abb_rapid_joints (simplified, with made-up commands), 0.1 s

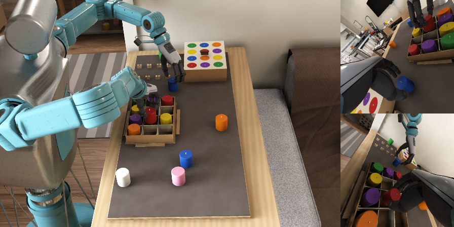R joints 128 18 -114 117 74 -37 52, 433 49 92, 3 0 -100, 50 86 2, 34, tips 15 23 124, 24 72 125, 7 73 125. L joints 101 73 -91 111 94 -52 -8, 506 284 71, 0 0 -100, -70 71 0, 50, tips 15 -14 125, 24 -79 125, 7 -79 125. Torso joints 225. Base. Camera 600 -1106 997, -6 78 -62, 100 3 -6
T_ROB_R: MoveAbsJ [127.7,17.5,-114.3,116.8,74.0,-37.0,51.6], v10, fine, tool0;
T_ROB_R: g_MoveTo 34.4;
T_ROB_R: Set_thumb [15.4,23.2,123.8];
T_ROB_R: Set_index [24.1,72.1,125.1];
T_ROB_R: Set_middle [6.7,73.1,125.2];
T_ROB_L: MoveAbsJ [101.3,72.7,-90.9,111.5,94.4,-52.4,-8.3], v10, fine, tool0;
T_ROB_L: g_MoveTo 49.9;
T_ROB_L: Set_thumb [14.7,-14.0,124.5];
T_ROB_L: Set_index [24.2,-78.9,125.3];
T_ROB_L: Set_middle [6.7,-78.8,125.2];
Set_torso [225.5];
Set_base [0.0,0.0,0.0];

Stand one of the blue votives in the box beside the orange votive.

T_ROB_R: MoveAbsJ [124.9,17.2,-115.2,116.9,69.0,-37.0,54.3], v150, fine, tool0;
T_ROB_R: g_MoveTo 19.6;
T_ROB_R: Set_thumb [15.7,32.1,122.0];
T_ROB_R: Set_index [23.6,68.0,124.4];
T_ROB_R: Set_middle [6.5,68.4,123.9];
T_ROB_L: MoveAbsJ [99.6,72.7,-91.4,111.5,93.2,-50.6,-8.4], v100, fine, tool0;
T_ROB_L: g_MoveTo 34.0;
T_ROB_L: Set_thumb [14.7,-21.0,124.5];
T_ROB_L: Set_index [24.2,-71.9,125.3];
T_ROB_L: Set_middle [6.7,-71.8,125.2];
Set_base [0.0,-0.1,0.0];
